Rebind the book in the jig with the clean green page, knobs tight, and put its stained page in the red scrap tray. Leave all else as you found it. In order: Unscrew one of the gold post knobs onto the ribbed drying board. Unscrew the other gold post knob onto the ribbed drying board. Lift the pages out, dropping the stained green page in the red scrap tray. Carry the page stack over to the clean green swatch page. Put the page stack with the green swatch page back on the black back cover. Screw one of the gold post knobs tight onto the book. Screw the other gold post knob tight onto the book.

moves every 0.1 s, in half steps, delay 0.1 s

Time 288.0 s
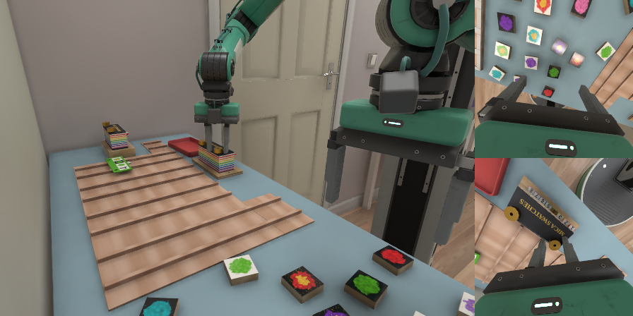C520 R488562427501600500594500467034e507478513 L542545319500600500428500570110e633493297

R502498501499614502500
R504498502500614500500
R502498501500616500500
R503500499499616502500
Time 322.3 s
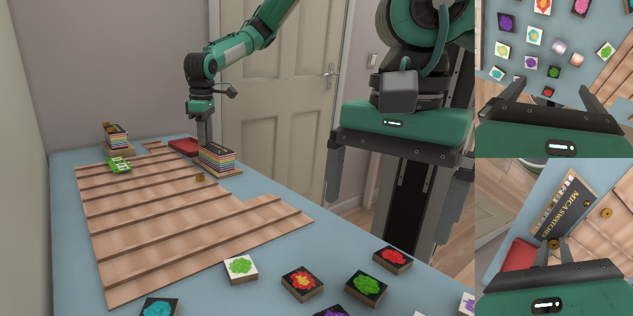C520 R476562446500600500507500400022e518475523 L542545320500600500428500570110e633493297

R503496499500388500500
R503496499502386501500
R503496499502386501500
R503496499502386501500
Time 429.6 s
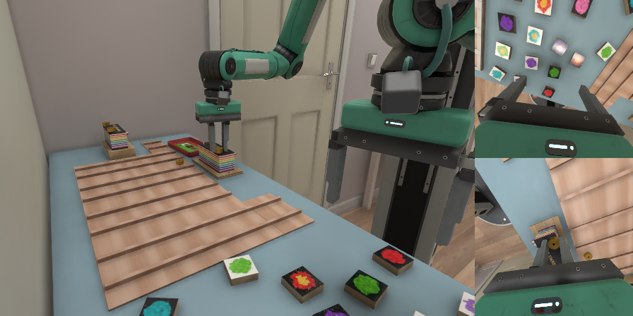C520 R488561427500600499407500462023e542503503 L542545319500600500428500570110e633492297

R501498503500500500500
hold
hold
hold
R502498501500500500500
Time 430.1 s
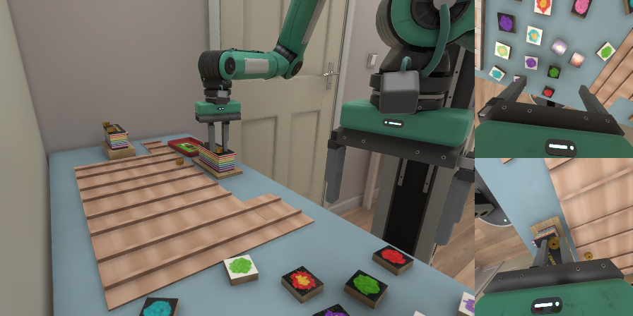C520 R488560427501600499407500463023e542504503 L542545319500600500428500570110e633492297

hold
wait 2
R502498501500500500500
hold
hold
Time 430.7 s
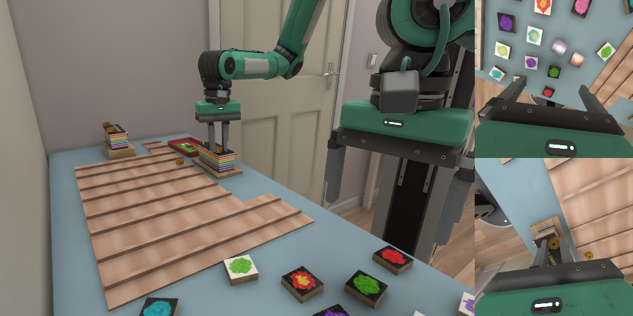C520 R488560427501600499406500465023e543504503 L542545319500600500428500570110e633492297

hold
hold
R499500502504444502511
R499502502504396502500
R499500502502380501500
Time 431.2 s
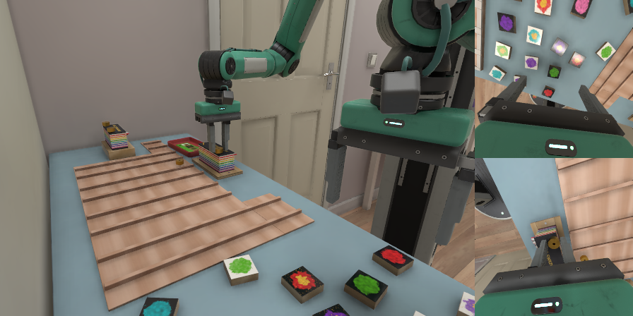C520 R488561427500600500426500433034e535499507 L542545319500600500428500570110e633492297

R501498498500384500500e411438533
R501496498500382500500
R503498499501384498500
R504498500501386498500
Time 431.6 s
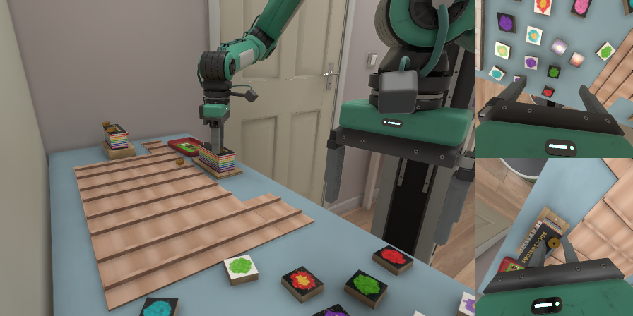C520 R488561427500600501505501400034e517486513 L542545319500600500428500570110e633492297

R503496499500384500500
R503496499500386500500
R503498499501386498500
R504498500501384498500
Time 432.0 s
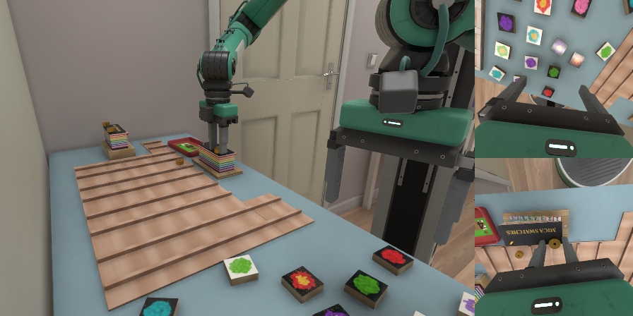C520 R488561427500600500580500440034e504475513 L542545319500600500428500570110e633492297

R502498501500386500500
R502496501500384500500
R503496499500386500500
R504498500500386500500
